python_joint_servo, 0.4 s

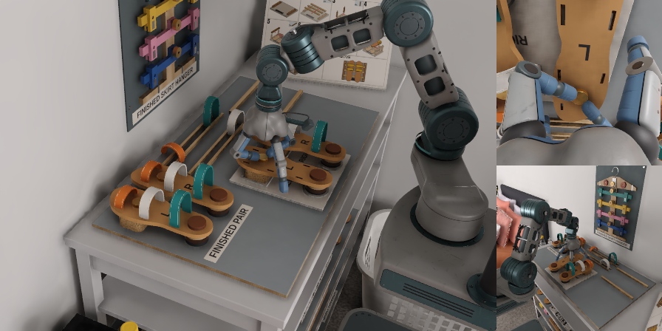R joints 64 -88 25 99 0 56 -30, 498 21 47, 1 0 -100, 58 81 1, 18, tips 0 -18 125, 106 0 151, 0 19 125, -108 0 151. Torso joints 503. Base. Camera 36 1078 876, 34 -73 -59, -88 -47 6
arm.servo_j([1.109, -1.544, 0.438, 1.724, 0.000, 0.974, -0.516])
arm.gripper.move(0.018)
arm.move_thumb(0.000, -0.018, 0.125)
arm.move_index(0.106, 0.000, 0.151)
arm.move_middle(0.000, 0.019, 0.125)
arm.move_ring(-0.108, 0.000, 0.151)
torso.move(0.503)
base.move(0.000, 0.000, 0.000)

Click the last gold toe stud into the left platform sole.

arm.servo_j([1.107, -1.542, 0.463, 1.733, -0.001, 0.947, -0.517])
arm.gripper.move(0.003)
arm.move_thumb(0.000, -0.014, 0.124)
arm.move_index(0.097, 0.000, 0.156)
arm.move_middle(0.000, 0.013, 0.123)
arm.move_ring(-0.099, 0.000, 0.155)
torso.move(0.502)
